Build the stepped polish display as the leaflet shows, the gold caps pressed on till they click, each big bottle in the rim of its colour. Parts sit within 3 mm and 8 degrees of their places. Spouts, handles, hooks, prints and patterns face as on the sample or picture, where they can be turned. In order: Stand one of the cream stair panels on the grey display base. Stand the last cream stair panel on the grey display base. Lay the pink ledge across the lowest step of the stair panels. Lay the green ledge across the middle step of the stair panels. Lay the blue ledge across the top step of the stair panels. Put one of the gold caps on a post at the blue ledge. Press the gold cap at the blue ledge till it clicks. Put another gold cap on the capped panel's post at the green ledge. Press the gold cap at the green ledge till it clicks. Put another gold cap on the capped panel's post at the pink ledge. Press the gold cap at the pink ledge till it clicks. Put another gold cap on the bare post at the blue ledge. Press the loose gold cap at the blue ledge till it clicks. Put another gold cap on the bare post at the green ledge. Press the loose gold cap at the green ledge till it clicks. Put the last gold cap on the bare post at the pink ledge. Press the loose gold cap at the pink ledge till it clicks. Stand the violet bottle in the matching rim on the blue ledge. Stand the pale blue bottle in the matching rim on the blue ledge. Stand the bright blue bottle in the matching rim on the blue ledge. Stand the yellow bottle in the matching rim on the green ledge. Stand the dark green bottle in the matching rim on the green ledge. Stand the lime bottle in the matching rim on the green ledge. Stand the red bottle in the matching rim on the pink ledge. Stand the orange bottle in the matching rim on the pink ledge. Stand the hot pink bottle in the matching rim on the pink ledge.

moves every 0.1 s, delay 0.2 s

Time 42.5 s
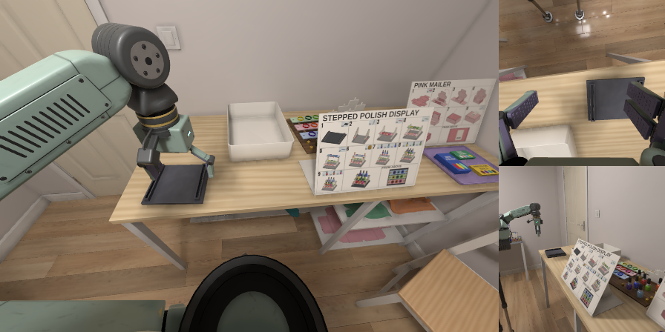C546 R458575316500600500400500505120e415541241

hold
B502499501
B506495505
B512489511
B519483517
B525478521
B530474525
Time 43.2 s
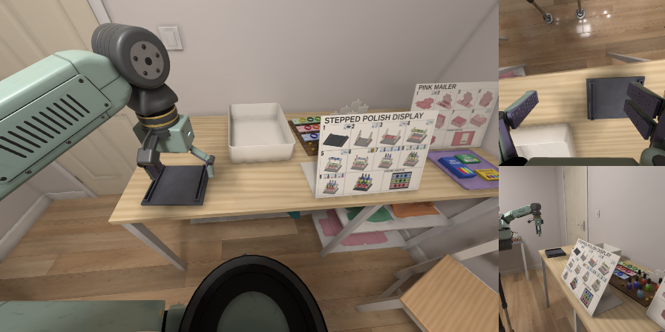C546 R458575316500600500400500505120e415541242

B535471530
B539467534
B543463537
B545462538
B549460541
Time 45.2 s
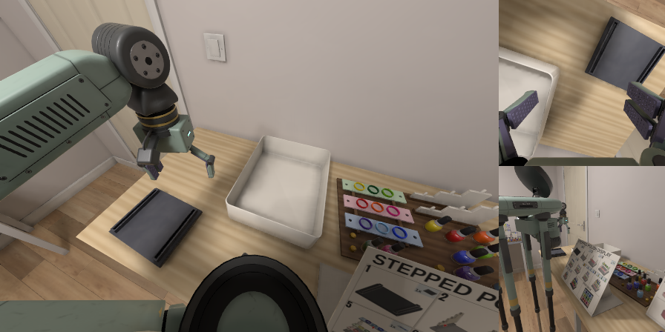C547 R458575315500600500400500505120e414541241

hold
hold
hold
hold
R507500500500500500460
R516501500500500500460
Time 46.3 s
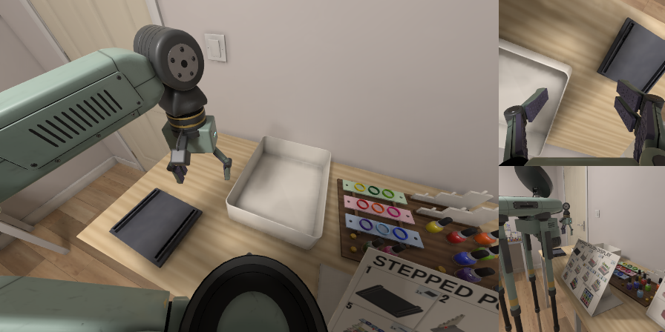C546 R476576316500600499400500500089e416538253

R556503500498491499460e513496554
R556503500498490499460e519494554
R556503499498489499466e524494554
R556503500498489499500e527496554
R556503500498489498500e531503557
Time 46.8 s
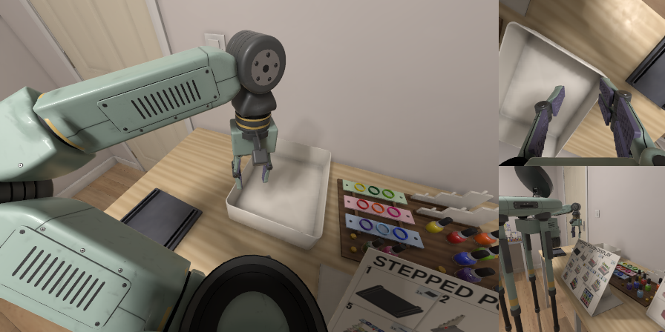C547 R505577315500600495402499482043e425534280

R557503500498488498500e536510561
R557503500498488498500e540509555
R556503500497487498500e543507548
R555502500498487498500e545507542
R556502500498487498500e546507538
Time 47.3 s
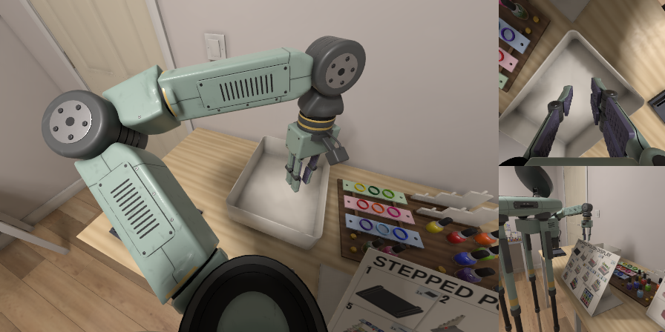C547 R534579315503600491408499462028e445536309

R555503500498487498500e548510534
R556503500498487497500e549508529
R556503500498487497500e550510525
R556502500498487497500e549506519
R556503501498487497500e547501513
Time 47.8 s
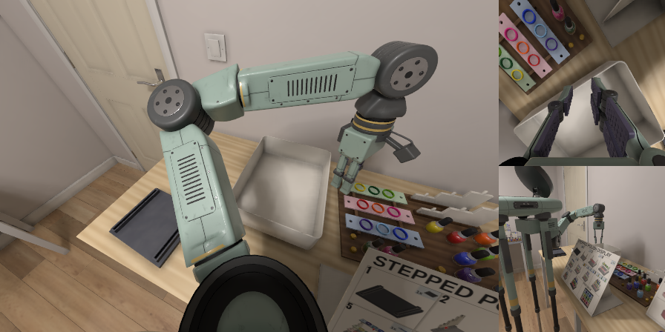C547 R564580314508599488419500441028e471540326

R556503501499487497500e548507512
R555503501499487497500e548508509
R556503501498487497500e547503504
R556502501499487497500
R555502501499488497500e546504499
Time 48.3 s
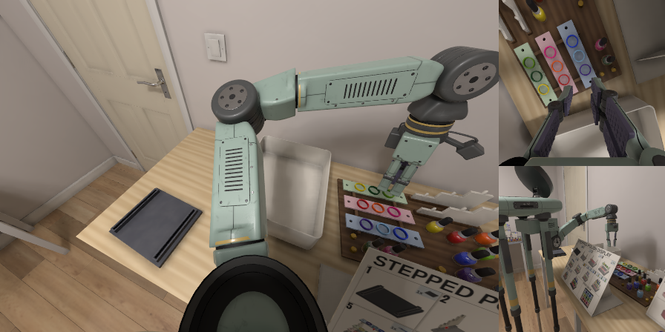C547 R596582314515598487437499422028e497542331

R555502502499488497500e548512499
R555503502499489497500e547509495
R555504501500489497500e546504490
R555503501500489497500
R555502502500490497500
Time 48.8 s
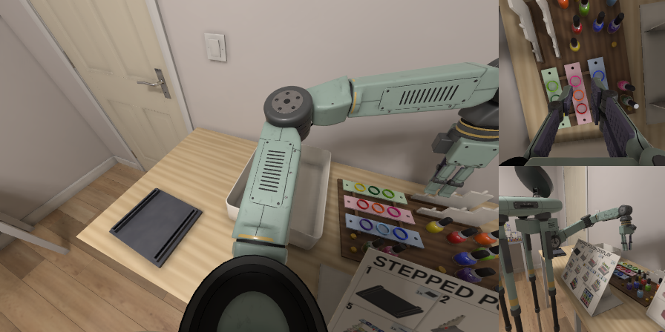C547 R623583314520597488453499412027e523545329

R557502502500491497500
R557504502500491497500
R555507502500492497500
R551512503501494498500
R539518503
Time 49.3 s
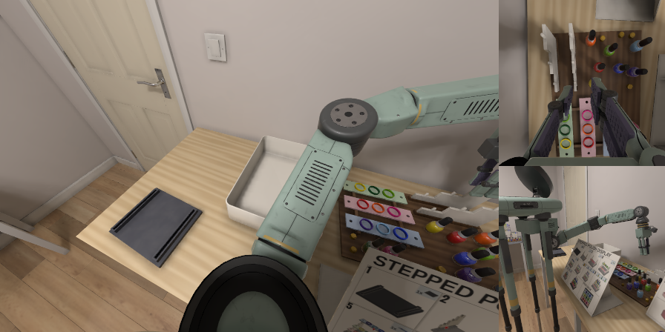C546 R652585313525596490468499405027e549547317

R526522502501499499500
R513519503
R505514503
R500507502
hold
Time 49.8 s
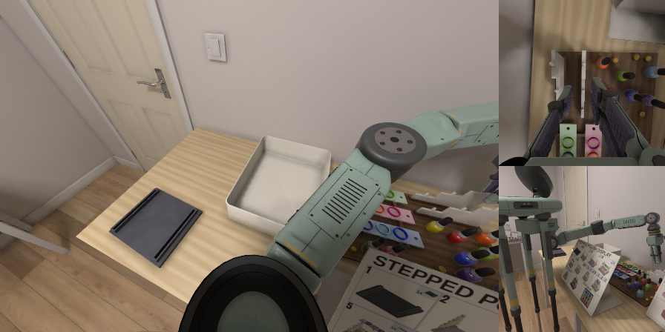C547 R664594314526596492470500405027e561553308

hold
hold
R498506500
R496513499
R495524499
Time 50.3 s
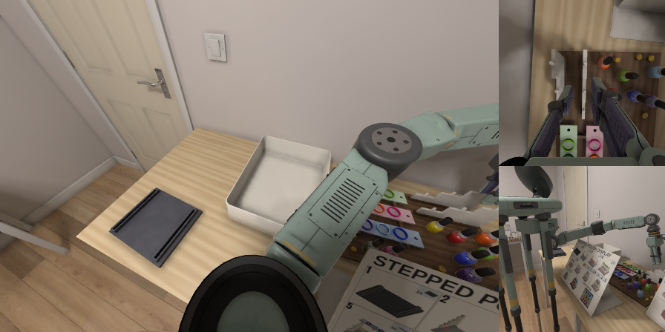C546 R664596314526596492470500405028e560553310

R495531498
R497535499
R499535499
R499530500
R499525500
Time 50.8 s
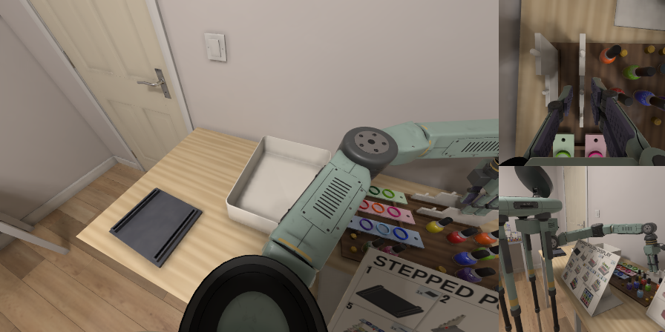C547 R662611313526596492470500405027e556560315

R500517500
R500510500
R500504500
hold
hold
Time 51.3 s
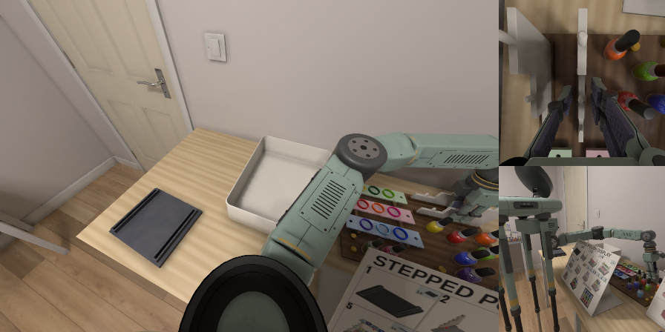C546 R662620313526596492470500405028e556564316

R500500500500501500472
hold
R500500500500500500500
hold
hold
hold
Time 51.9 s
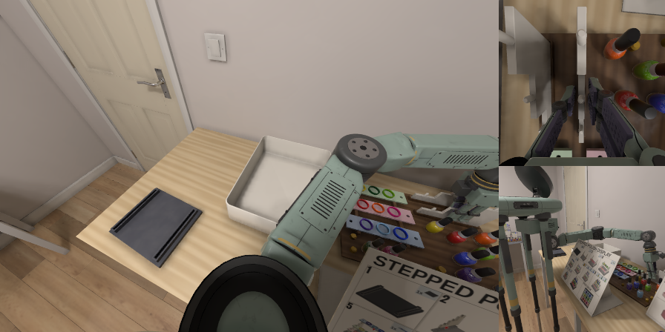C546 R662620313526596492470500405012e556564316

hold
hold
hold
hold
R500492500
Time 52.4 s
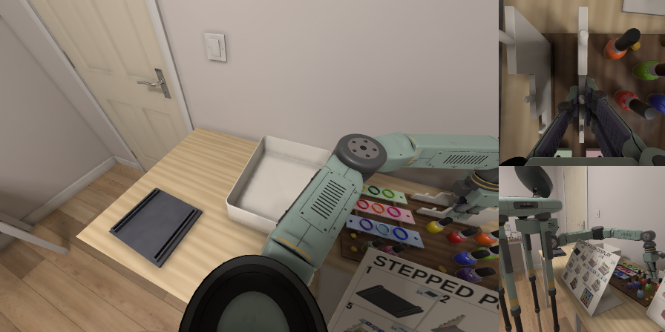C546 R662620313526596492470500405007e556564316

R499483500
R494469501
R487459502
R474457503500499500500
R462463504500497500500
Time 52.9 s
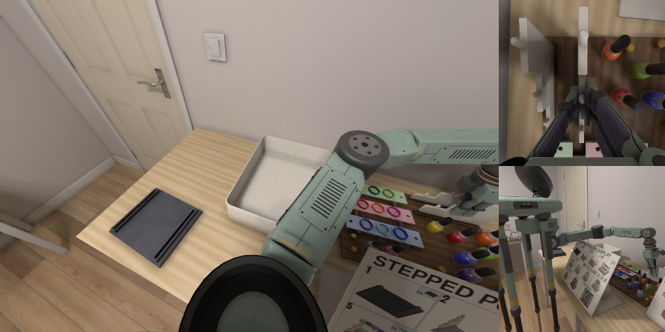C546 R660611313526596492470500405007e553558317

R453472505499496500500
R448479506499495500500
R444485506499493500500
R444490505499493501500
R444494505499493501500
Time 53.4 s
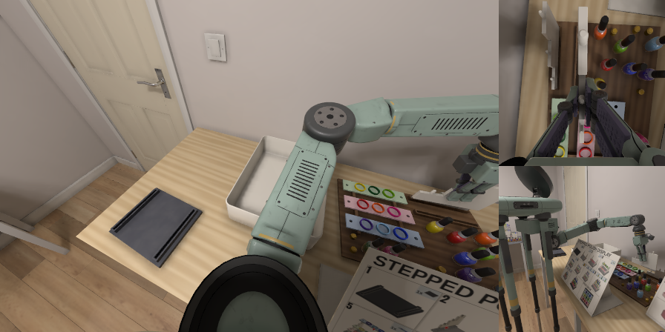C547 R635594316528596494478501402007e529548328

R444496505499492500500
R442498505499491500500
R443499505499491501500
R443499505499491501500
R442499505500491500500
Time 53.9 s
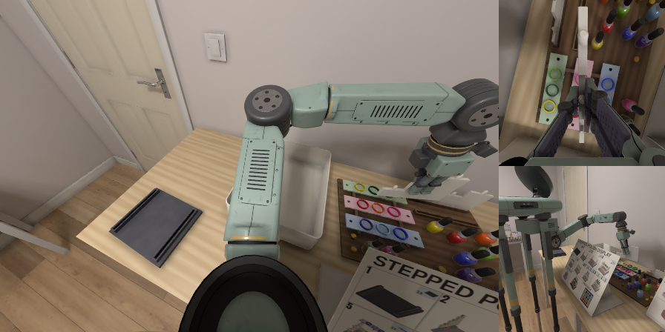C547 R606592319529596498492500400007e499544332

R443500504500490500500
R443500504499490500500
R444500504499490500500
R442500504499489500500
R442499503499489500500e444510477
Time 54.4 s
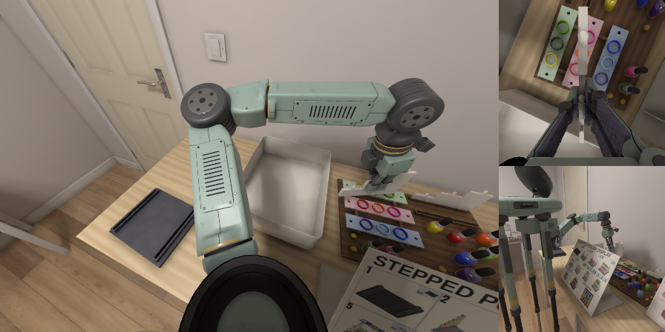C547 R575591321530595503510501401007e468544327

R442499503500489500500
R442500503500489500500
R443500503499489500500
R442500503499489500500
R443499502500489500500
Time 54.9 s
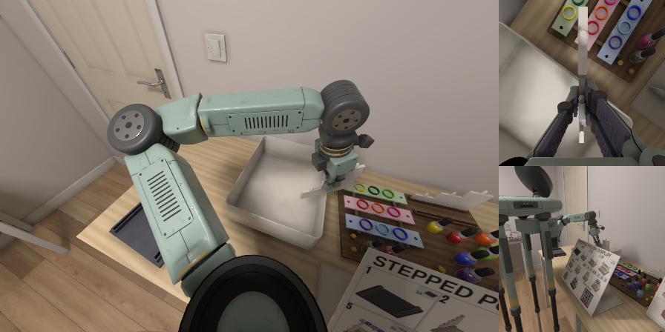C546 R545591323529595509530500404007e439550311

R442499502500489500500
R443499502500489500500
R443500502500489500500
R443499502500489500500
R442499502500488500500
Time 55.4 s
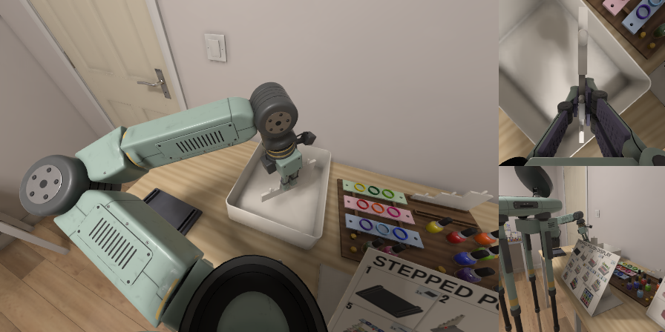C547 R519591323528595515546500411007e417560285

R442499501500489500500
R442499501500489500500
R442499501500489500500
R441499501500489500500
R443499500500490500500
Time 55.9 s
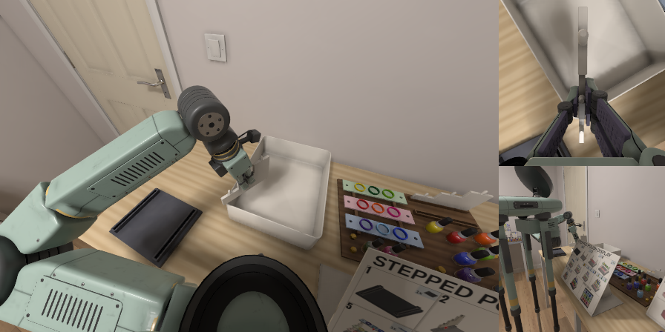C547 R488591324525595520563500422007e408572258

R442499500500490500500e500501454
R443500500500490501500e502496459
R441499499500490501500e503501465
R441500499500491500500e504501469
R443500499501491500500e505492469
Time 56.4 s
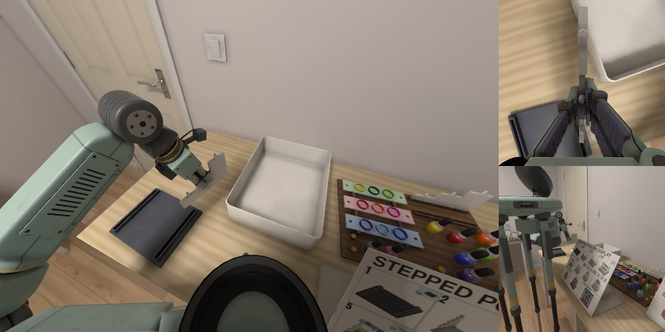C546 R458591324521595524576500435007e408575237

R442501499501491500500e505494474
R443503498501492501500
R444506498500493501500
R444510498500493501500
R446515498500493500500
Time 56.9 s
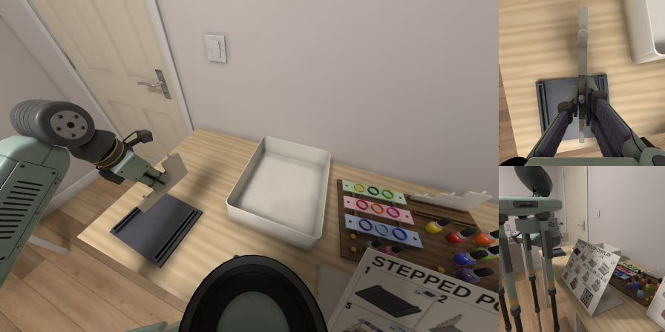C547 R428592323518594528585500447007e410575225

R450523498501495500500
R457529499501497501500
R470532499500498501500
R483531500
R492525501
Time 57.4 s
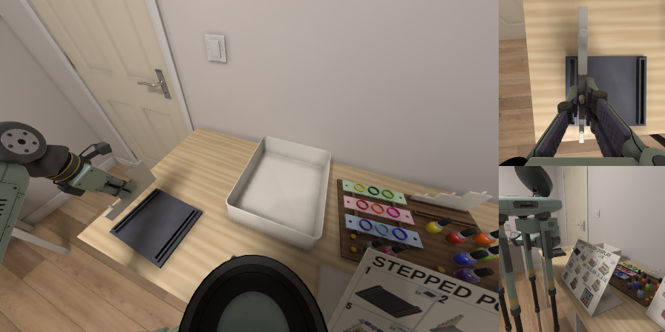C546 R401605322515594529589500455007e411582223

R497516501
R500507500
hold
hold
hold
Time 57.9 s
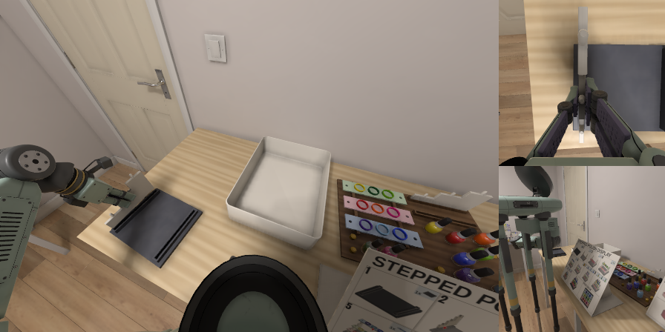C547 R399612322515594529589500455007e412587222

R501498501
R502498501500500499500
R502502501
R500506501
R500508500
R500507499
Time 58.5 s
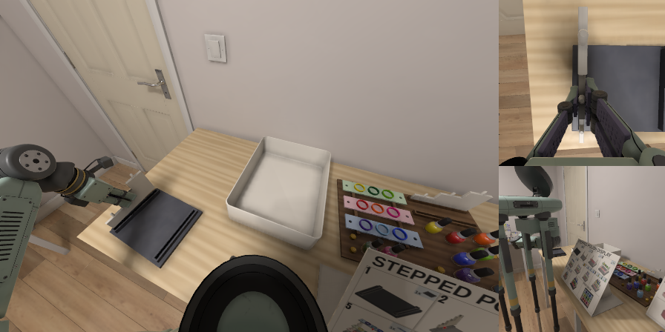C546 R400613322516594529589499455007e412587222

R499505498
R499503498
R500505499500500500500
R500507499499500500500
R500508501497500501500
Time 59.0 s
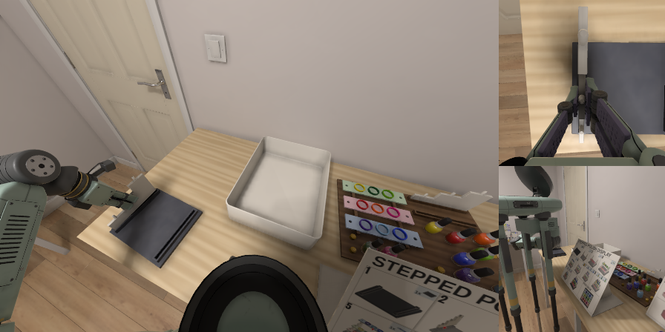C546 R399615322515594529589500455007e412588222

R501508502495500502500
R501506501
hold
R500500500500500500500
hold
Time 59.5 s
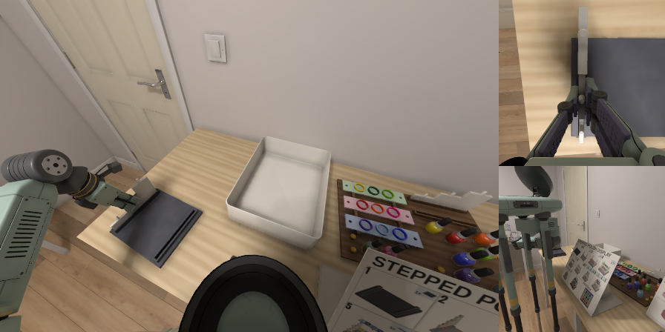C547 R400619322513596525589500455007e412588223

R500500500499500500511
hold
R500500499500500500500
hold
R500498500
R500492501
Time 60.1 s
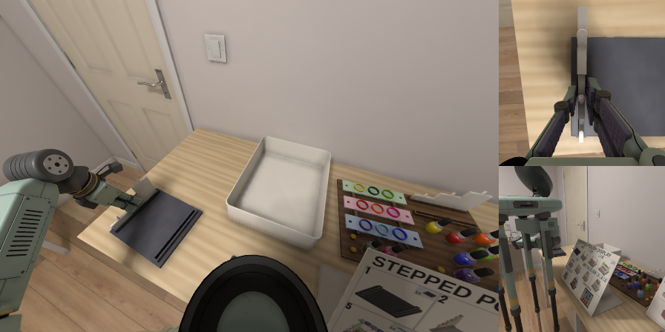C547 R400619322513596524589499455018e412588224

R501484501501500500500
R500470501
R500459500
R500457500
R501462500e498473506
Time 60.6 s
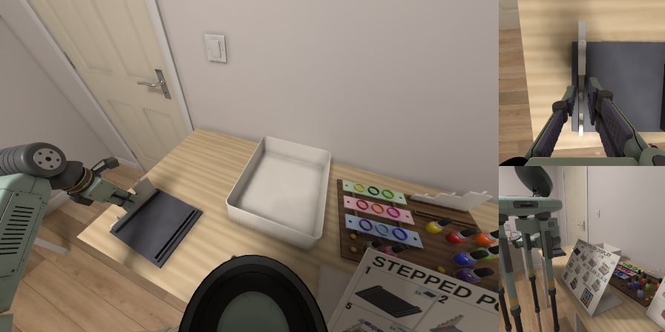C546 R400607323513596525589500455018e411581225

R504473501e500474501
R510485500e502479496
R524493500500501500500
R538499501500502499509
R549500502500504499500
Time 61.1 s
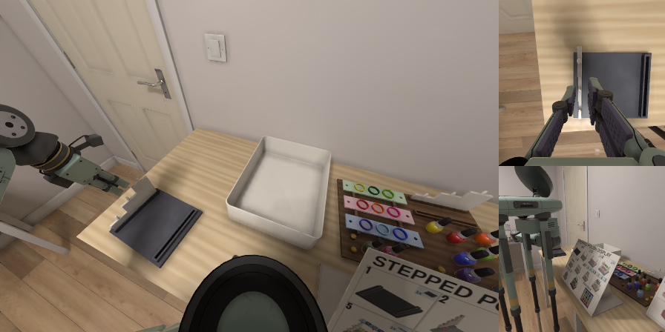C546 R405594323513596525589500454018e411569225

R554501501501506499500
R555500501501507500500
R557500502501507499500
R557501502500507499500
R557501502501508499500
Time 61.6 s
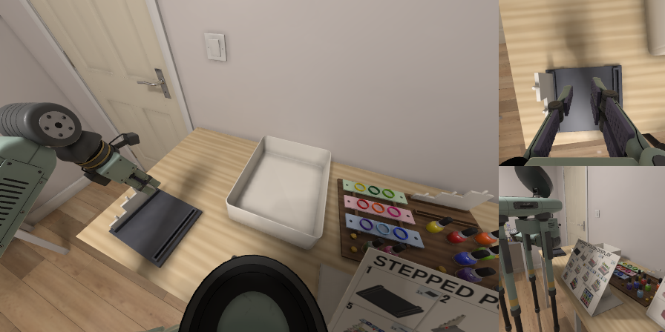C546 R433594323516596524584500446027e411569225

R557500501501509498500
R557500501501509498500
R556500502501509499500
R557500502501510499500
R558500502500510498500
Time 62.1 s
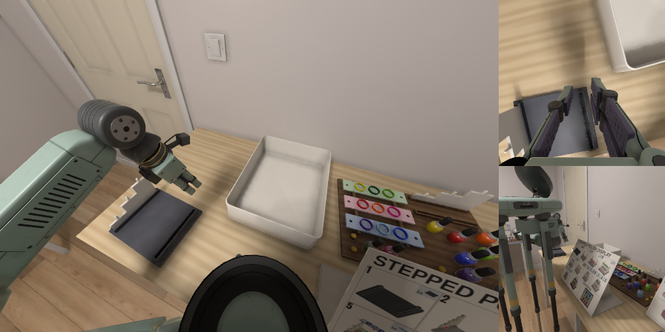C546 R459594324520595523576500435027e409566235

R557500502500510498500
R556500501501510498500
R557500501501510498500
R556500502501510498500
R558500502501511499500
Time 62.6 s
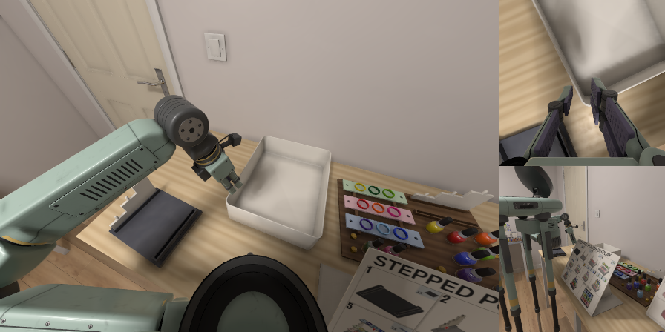C546 R492594324525595520562500421027e410559256

R558500502501511499500
R558500502501511498500
R557500502501511498500
R556500502501511498500
R556500502501511498500
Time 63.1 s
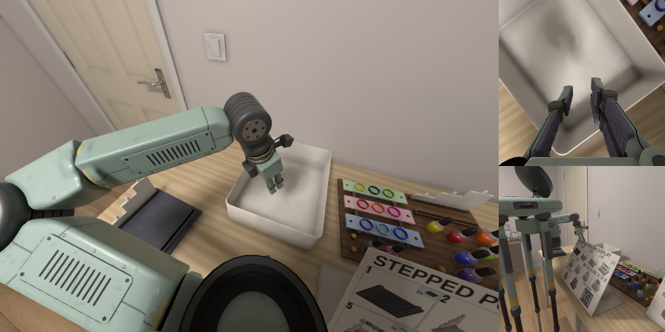C547 R523595325530594515545500411027e420549284

R558500502501511498500
R558499503501511498500
R558499502501511498500e545505550
R558500502501511498500e547510548
R556501503500510498500e549505539
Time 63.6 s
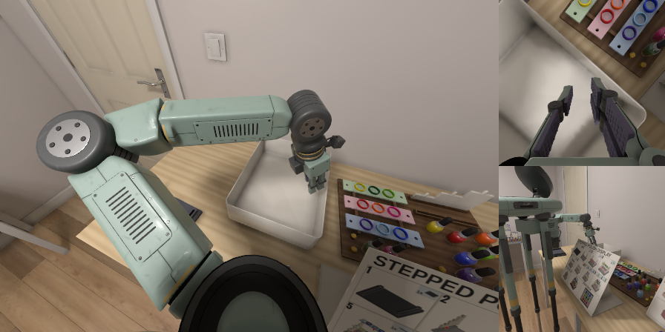C546 R550595325534593510528500404027e442544311

R556500503500510498500
R558499502501510498500
R558500503501510498500
R557500503501510498500
R557500503501510498500
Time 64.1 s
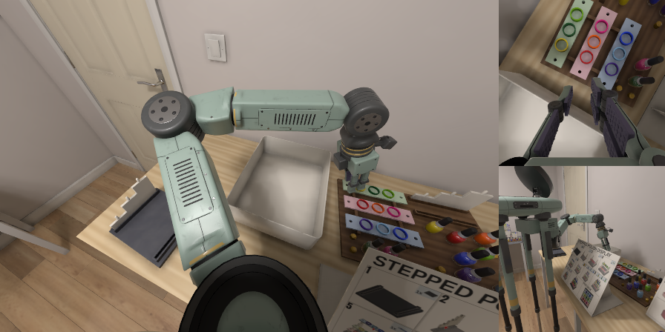C547 R582595326538593502508499400027e469544327

R557500503501510498500
R556500503500509498500
R557500503500509498500
R557500503501508499500
R556501503501508499500
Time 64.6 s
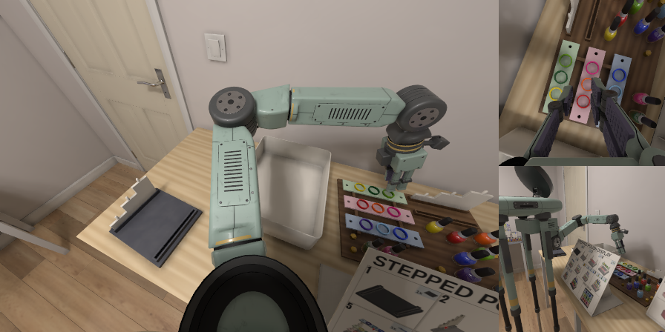C547 R613595326540592495490499401027e498548333

R556500503501508498500
R557501503501507498500
R557501503501506498500
R557501503500506498500
R555505504500506499500
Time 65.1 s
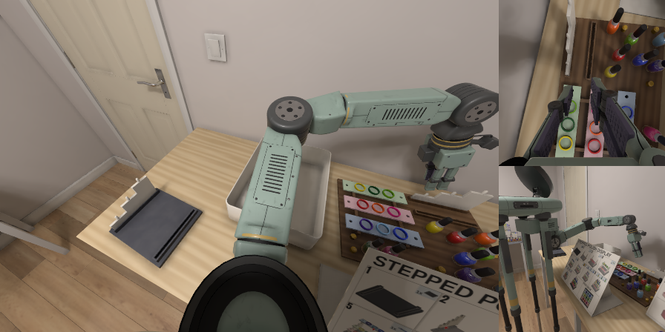C547 R639595327540591490477499403027e528552329

R551510504501505499500
R540517503
R527522503
R514520504
R505514503
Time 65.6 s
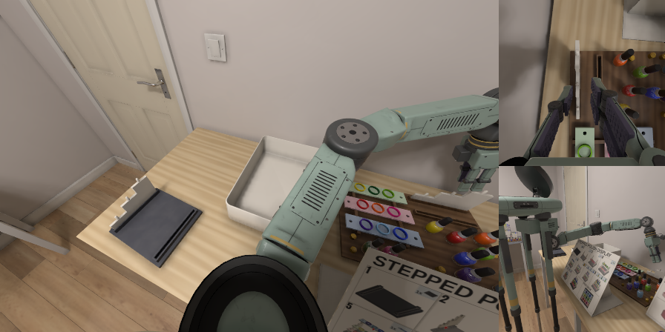C546 R664600327539591486469499405027e553559317

R501507502
hold
hold
hold
R499506500
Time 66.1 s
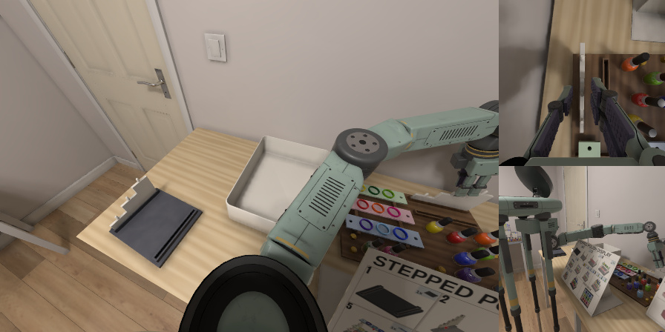C546 R667605328540591487469500405027e554561317

R499512499
R499521500
R500527500
R500527500
R500522500
R500515500
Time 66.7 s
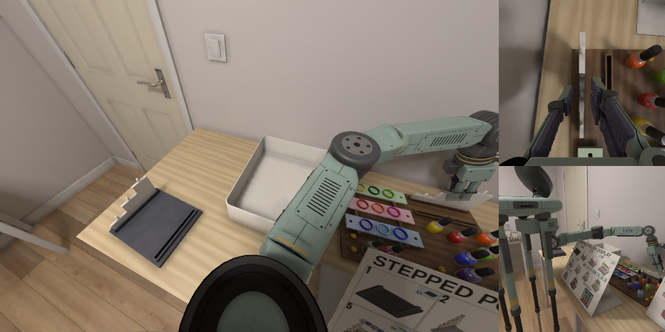C547 R667616327540591487470500405027e553566318

R500509500
R500504500
hold
R500500500500500500473
hold
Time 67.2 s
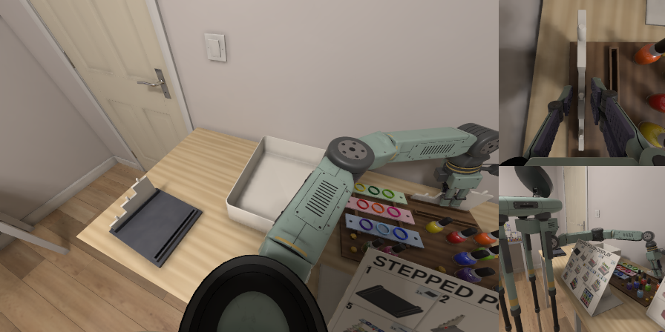C547 R667620327540591487470500405027e553568319

hold
hold
hold
hold
hold
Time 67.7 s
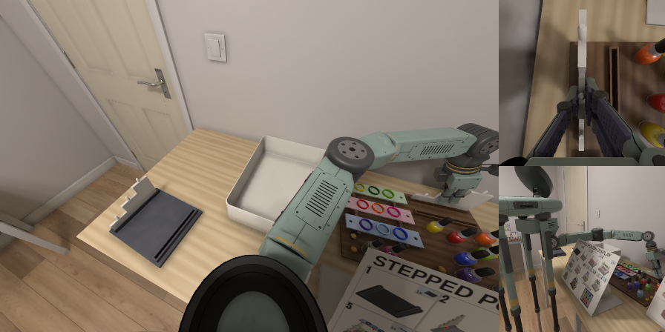C546 R667620327540591487470500405008e553568319

hold
hold
hold
R500493500
R499486500
